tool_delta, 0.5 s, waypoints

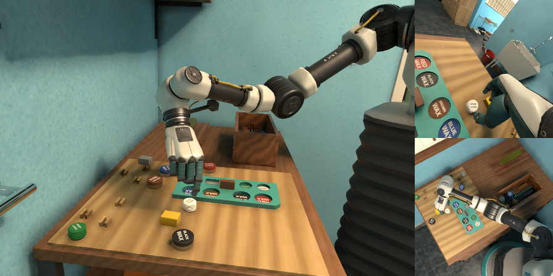R -25 318 591, 0 100 -1, 37 -1 -93, 31, tips 15 15 124, 15 78 125, 6 44 74, -10 40 66, -21 39 59. Base. Camera 395, 2 32 95, 100 -5 0

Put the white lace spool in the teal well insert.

R500498509500500500501t500500500i500500500m500500500r500500500l500500500 B500500500
